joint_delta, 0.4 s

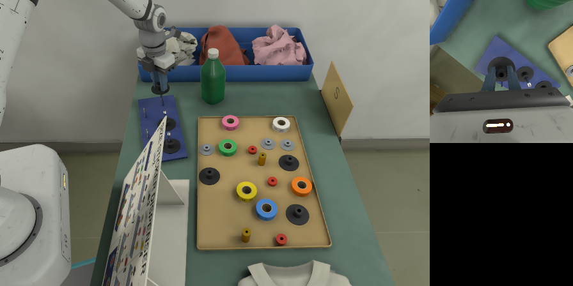R joints -45 44 95 0 42 10, 466 411 98, 0 0 -100, 58 -82 0, 22. Torso joints 489. Base. Camera 365 -398 720, 22 62 -75, 95 -32 1

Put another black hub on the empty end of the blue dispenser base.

R490518493466496536495 B500500500
